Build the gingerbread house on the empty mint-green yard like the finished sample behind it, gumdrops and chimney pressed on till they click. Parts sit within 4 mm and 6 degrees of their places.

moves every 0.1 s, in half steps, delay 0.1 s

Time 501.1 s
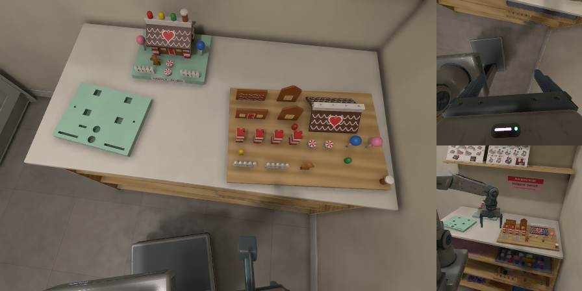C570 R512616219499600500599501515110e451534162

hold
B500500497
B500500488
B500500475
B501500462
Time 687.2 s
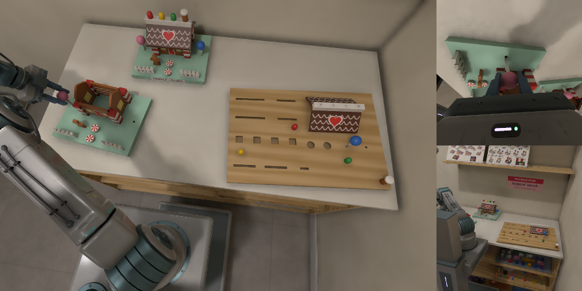C570 R364672354543590509498491600034e397591290

R500508500
R500510500
R500510500
hold
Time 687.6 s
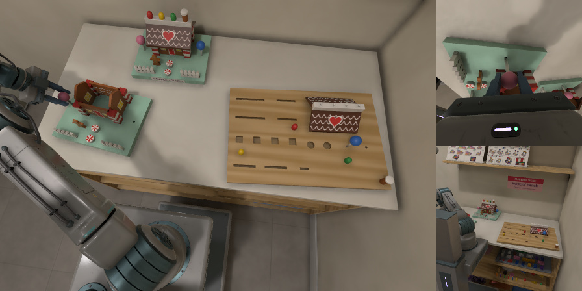C570 R364674354543590510498490600034e396592290

hold
R499510498
hold
hold
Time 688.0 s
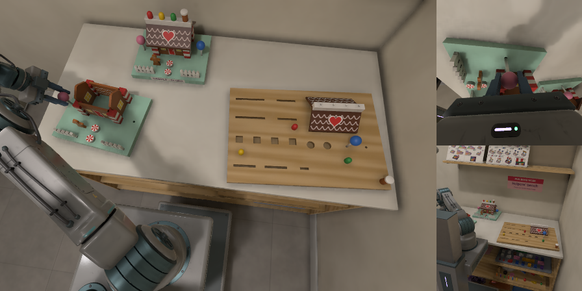C570 R363674354543590510498490599034e396592290

R503512497
R504512499
R506514500497500500500
R501514502
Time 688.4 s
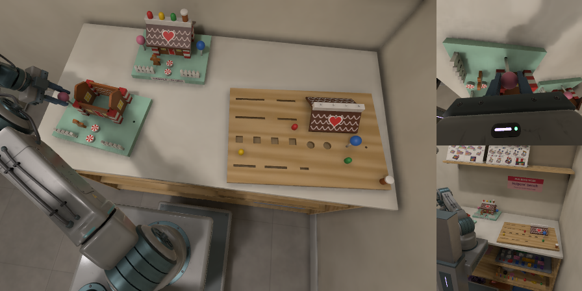C570 R364674354543590510497490599034e396592290

R500516500
hold
R502518499
hold
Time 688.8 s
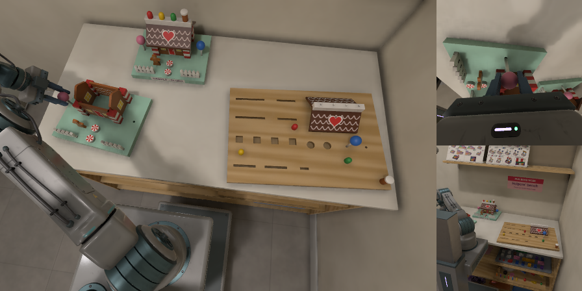C570 R363674354544590510497491600034e396593290

hold
R502506499498500501500
R502496499498500504500
R503494500497500508500
R507492502495500512500
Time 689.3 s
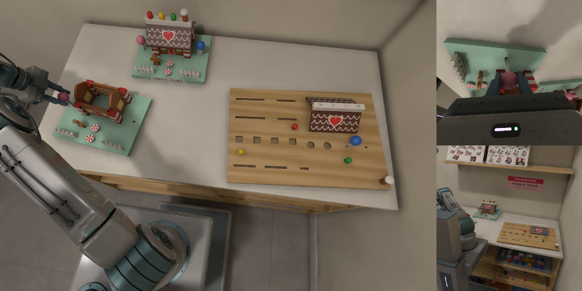C570 R364673354542590509498491600034e396591290

R510498505492500515500
R510502505490500519500
R510502505490500519500
R508502503490500516500
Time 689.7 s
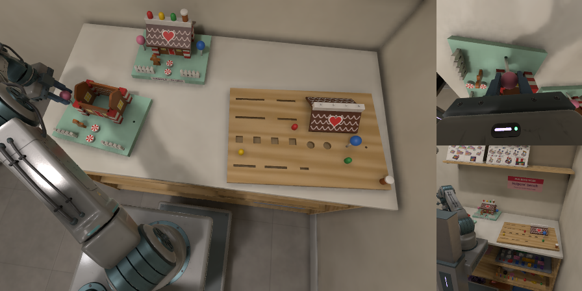C570 R365673355531595503498497600034e402586293

hold
R501500502498500504500
hold
hold
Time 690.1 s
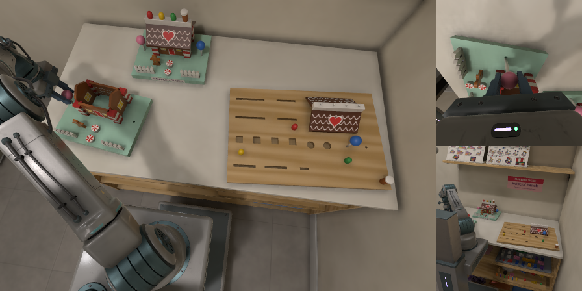C570 R366673356525597500498500600034e405584295

R500502500
R497502500
R497504500
R500506500
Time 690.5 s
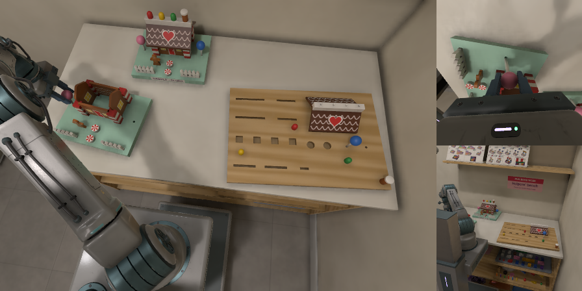C570 R366674356525597500498500600034e405584295

R500506500
R500506500
hold
hold
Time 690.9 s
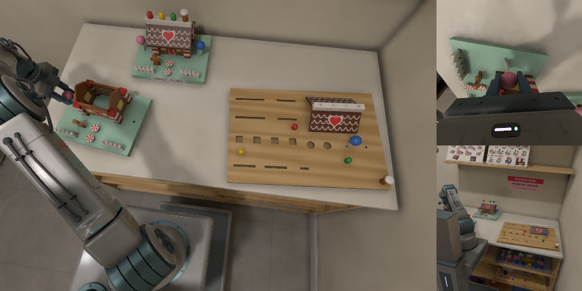C570 R366675356525597500498500600034e405585295

hold
R499500498503500495500
R496500495506500489500
R493500495510500484500
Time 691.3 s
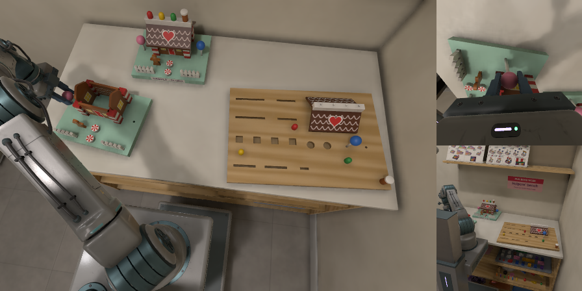C570 R365675356527596502498499600034e404586295

R492500494511500482500
R492502494510500484500
R493502495510500487500
R496506498
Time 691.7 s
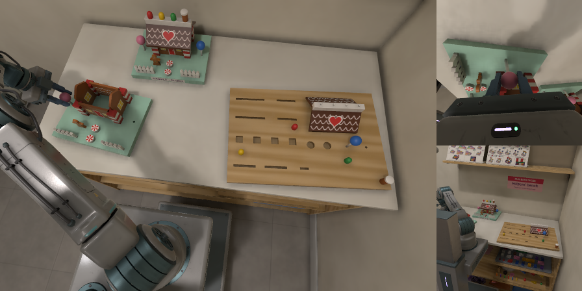C570 R364675355539592509497491600034e398589291

R500512500500500497500
R502514499
R502510499
R500504500
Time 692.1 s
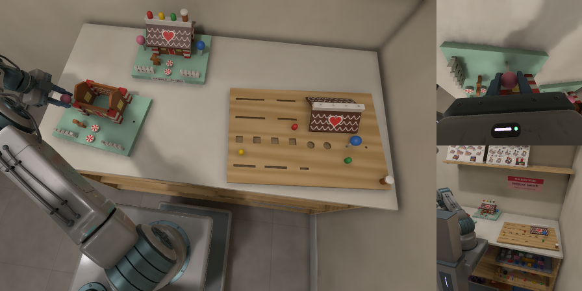C570 R363678354541591510497490599034e396592290

R500502500
hold
hold
R500502500500500500514
hold
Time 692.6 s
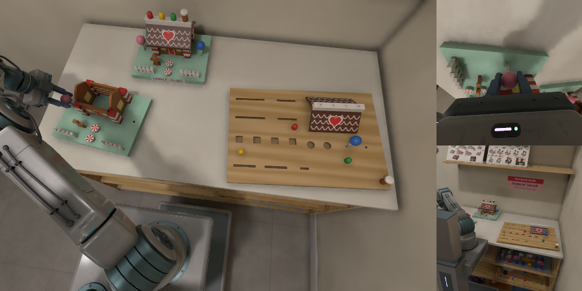C570 R363678354541591510497490599034e396592290

hold
hold
R502500499
hold
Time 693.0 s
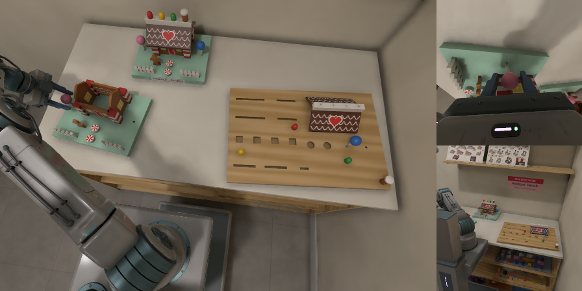C570 R363678354541591510497490599048e396592290

hold
hold
hold
hold
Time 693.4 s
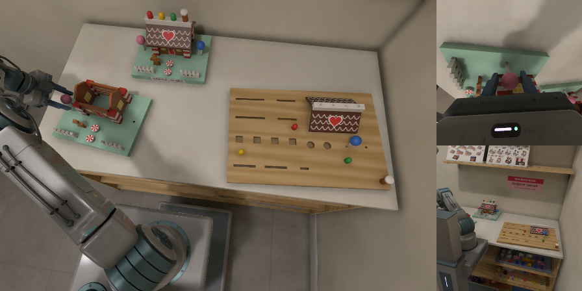C570 R363678354541591510497490599048e396592290

hold
hold
hold
hold
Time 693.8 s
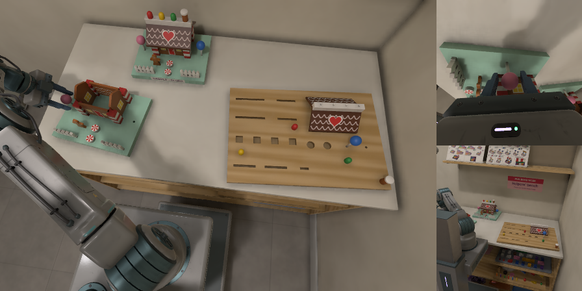C570 R363678354541591510497490599048e396592290

hold
R497492500
R493482498
R486470496
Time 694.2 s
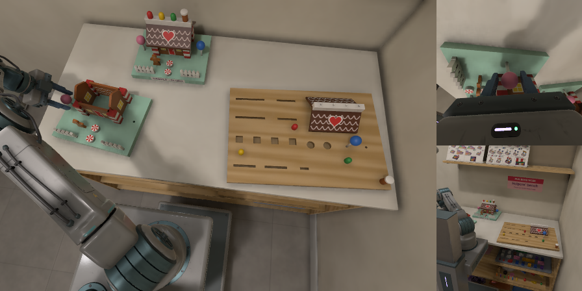C570 R363677354541591510497490599048e396592290

R483458496
R489440494501502502500
R505426490500508503500
R538424486500518503500
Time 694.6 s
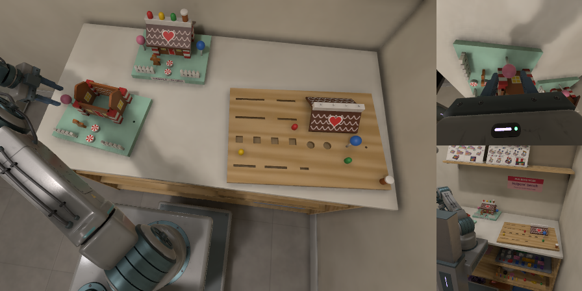C570 R360667353541591510498489599048e396589289

R568432484500526506500e541416480
R589452481501532507500
R602472481500536506500
R606488482498536507500
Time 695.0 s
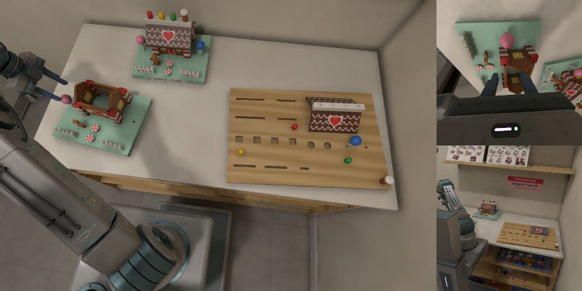C570 R376654349538592503519489598048e405573285

R608496484499536508500
R606500482501536507500
R606504482502534506500
R606504485502534506500
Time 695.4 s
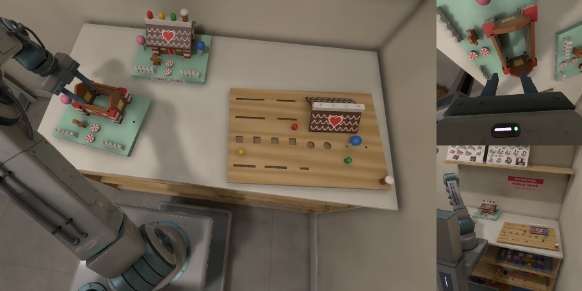C570 R398654345532595494544491589048e418560283

R606504485502534506500
R606504485502536506500
R606504485502536506500
R606502485504534507500
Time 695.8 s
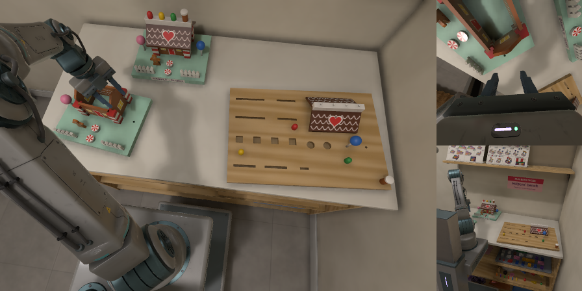C570 R421655342525596488566492574048e429552280

R606504485505534506500e542476488
R605504484504534505500
R605504486504534505500
R607504487505534503500
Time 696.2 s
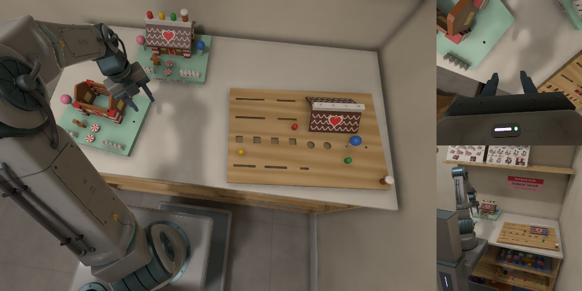C570 R444656338517597486583493555048e439546278

R607504487505534503500
R605504486505534503500
R606504488505536503500
R607504487507534502500
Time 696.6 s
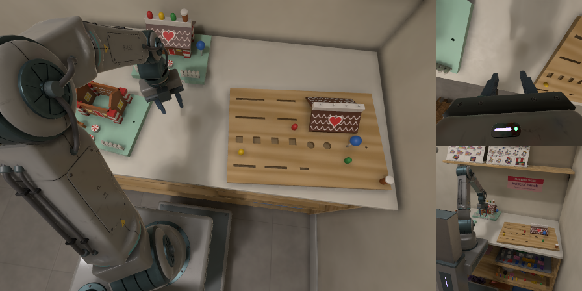C570 R466657335511598486595494531048e449544277

R607502487507534502500
R606504485507534502500
R607504487507534502500e535504510
R607504487507534502500
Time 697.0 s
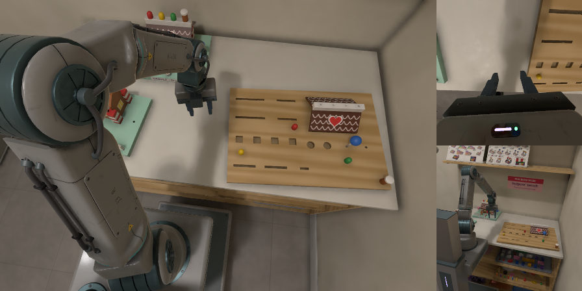C570 R489658333505599489600495506048e458543278

R607504490507534499500
R609504488507534499500
R607504487507536499500
R607504487507536499500
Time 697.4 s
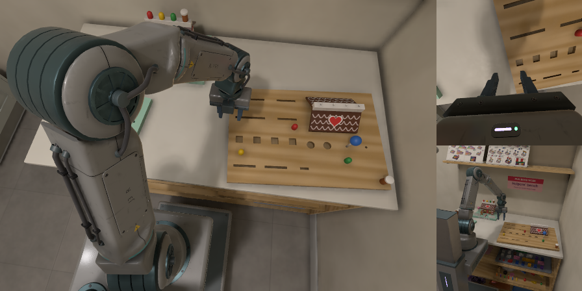C570 R512659330503600493598496480048e466545281

R607504487507534499500
R609504488509534498500
R609504488507534496500
R609504488507534496500e548528522
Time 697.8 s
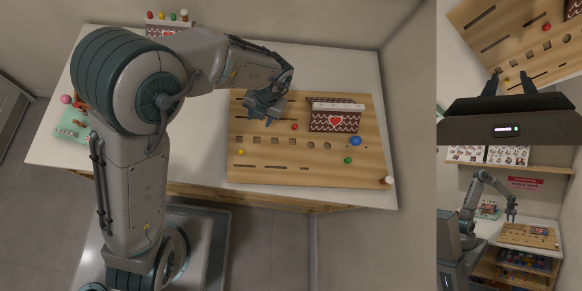C570 R535660327502600498589497455048e477549285

R609504488507534496500
R607504487507534496500
R607504487507534496500
R610504487506534495500
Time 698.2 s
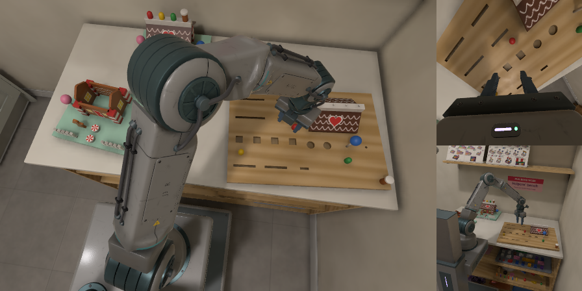C570 R558661325504600502575498434048e488555289

R610504487506534495500
R610504487506534495500
R610504487506534495500
R609506485505534493500e560556512
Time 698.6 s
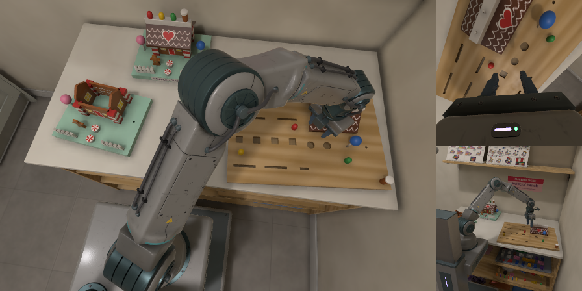C570 R582661322509600505555499417048e502564291

R607506487505534493500e560560509
R603506488505532493500e564562503
R597508487503530495500
R579510490503524495500
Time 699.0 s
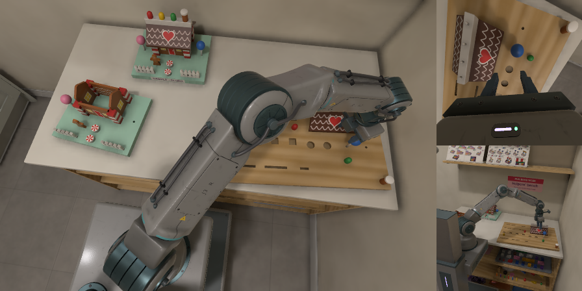C570 R605663319514599505533500406048e515576293

R556512494502516496500
R529512496502508496500
R510512499
R501508502
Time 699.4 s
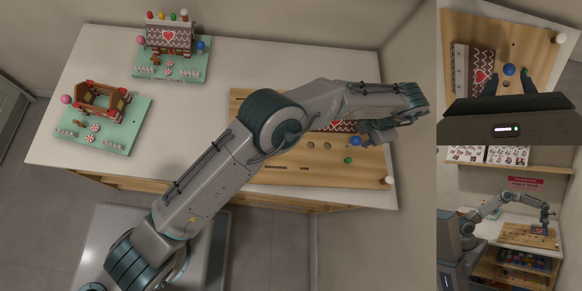C570 R615665318517599504523500403048e524586292

R500504500500500500500
R500502500
hold
hold
R503512500
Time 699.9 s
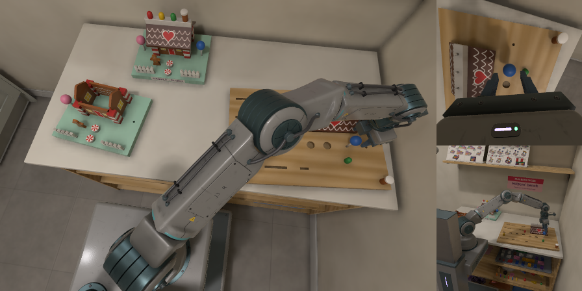C570 R615666318517599504523500403048e524587292

R506526500
R506540500
R506542500
R507536502
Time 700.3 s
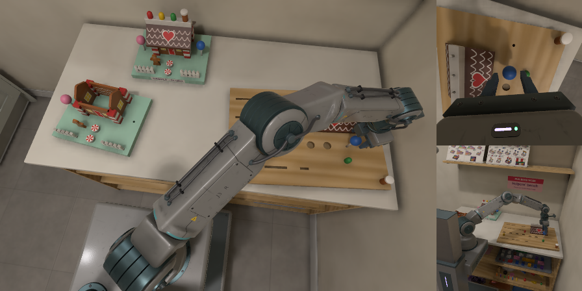C570 R616671318517599504523500403048e526589292

R506528500
R501518502
hold
R500502500
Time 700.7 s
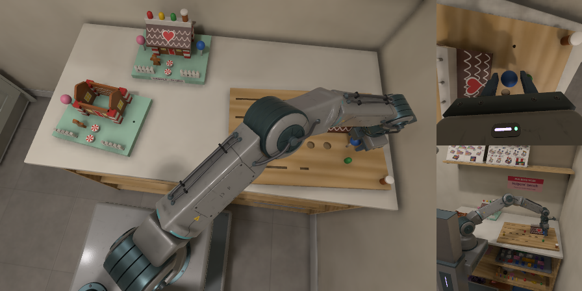C570 R617677318517599504523500403048e527593292

R500500500500500500460
R500500500500500500460
R500500500500500500460
R500500500500500500490
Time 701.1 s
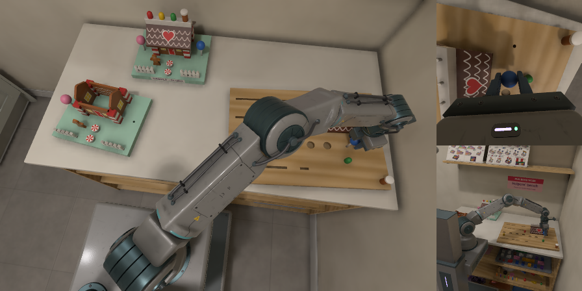C570 R617678319517599504523500403034e528593292

R500500500500500500490
R500500500500500500490
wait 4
R500492500
R500482500
R500468500
R494460500
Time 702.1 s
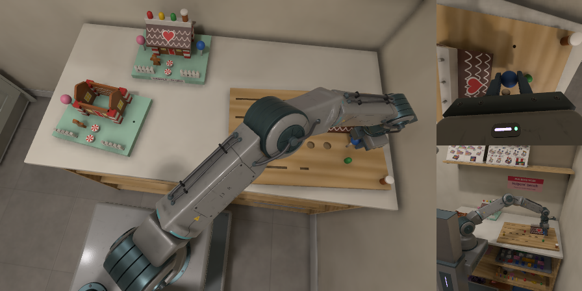C570 R618676319517599504523500403034e527593292

R473456502500502500500
R444460506500504500500
R417470511500506500500
R400482510498506501500e416436525
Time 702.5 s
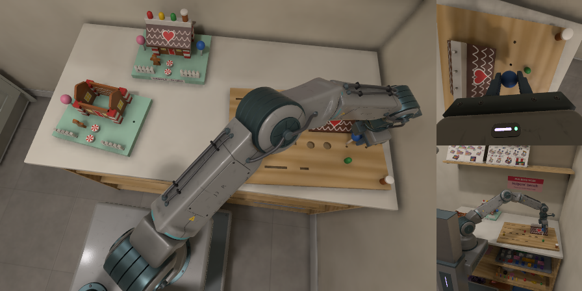C570 R612668319517598504521501402034e521584293

R393492511498508501500
R391496512500508500500
R393498510500508500500
R392500509498508501500
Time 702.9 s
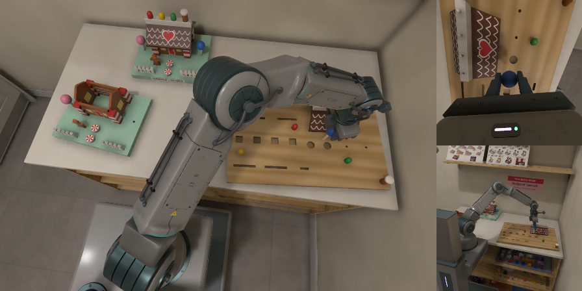C570 R589666322517598503516501401034e503571297

R393502510498508501500
R391502512500508500500
R393500510500508500500e418470500
R393500510498506501500e419476498
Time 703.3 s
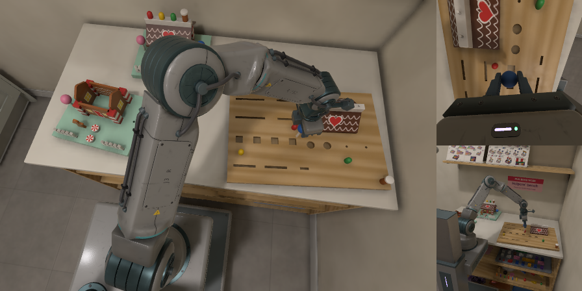C570 R566666324517598502510501401034e486562297

R394500512498506501500
R393502510500508500500
R393502510500508500500
R391502512500508500500
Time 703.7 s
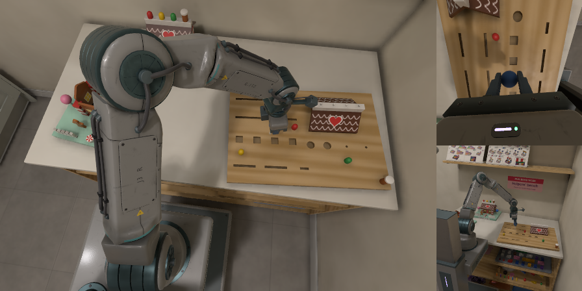C570 R543666326517599501505500400034e469556296

R391502512498508501500
R393500510498508501500
R394500512500506500500
R393502510500506500500e424496479
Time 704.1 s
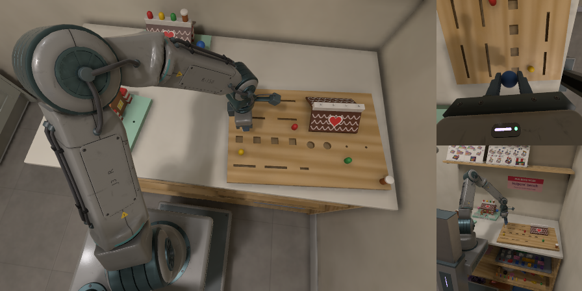C570 R520667328517599500499500400034e453553292

R391502512501508502500e422500477
R391502512501508502500e427502473
R393502510498508501500
R393502510498508501500
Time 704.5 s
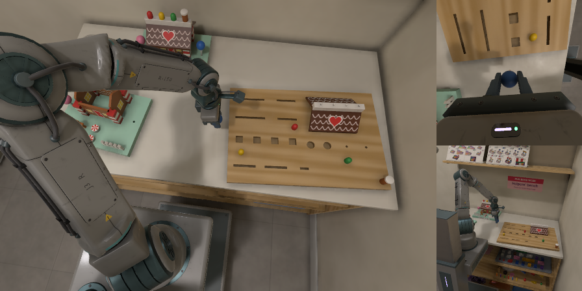C570 R497667331517599499494500400034e437553286

R393502513500508500500
R393502510500506500500
R393500510500506500500
R393502510500508500500
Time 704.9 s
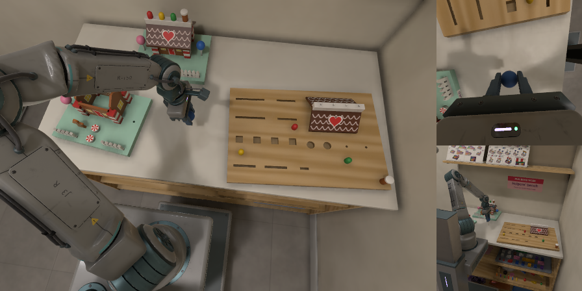C570 R474667333517599497488499401034e422555280

R391502512501508502500
R393502513501508502500
R394502512500508500500
R394502512500506500500e448528473
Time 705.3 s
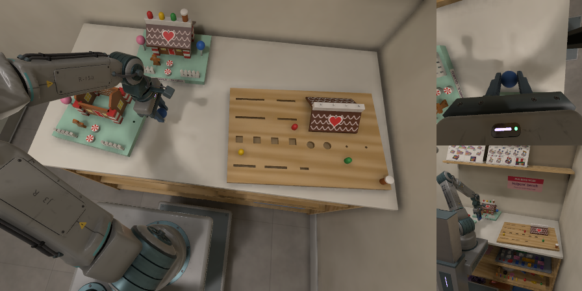C570 R451668335517599497482500402034e410558273

R397504509498506501500e452528478
R404506509500506503500e460528481
R426510509501506502500e470524489
R447512506
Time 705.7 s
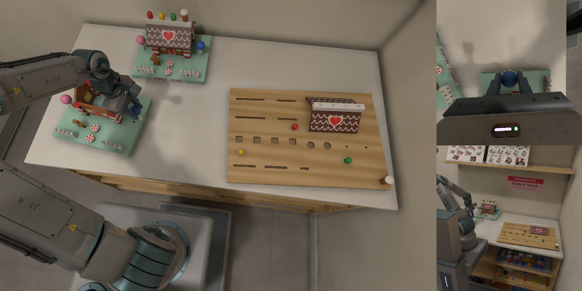C570 R429668338517598495477499403034e400564268

R473512502500502500500
R493512501
R500508500
hold
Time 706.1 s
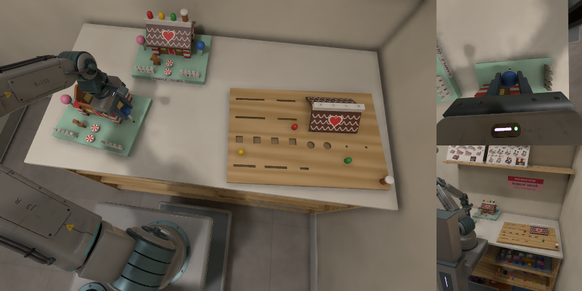C570 R422671338517598495475499403034e397567268

R500502500
hold
hold
hold
